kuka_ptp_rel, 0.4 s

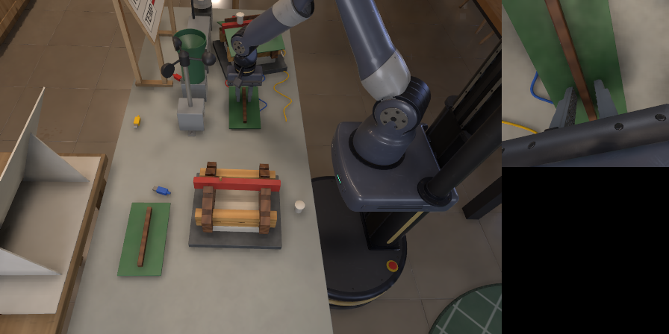R joints 34 50 88 0 43 -125, 442 -261 24, -1 0 -100, 100 1 -1, 28. Torso joints 463. Base. Camera 485 591 839, -6 -57 -82, -100 3 5

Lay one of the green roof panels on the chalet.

PTP_REL {A1 -0.03, A2 0.10, A3 0.01, A4 -0.02, A5 -0.04, A6 0.04}
GRIP(0.0)
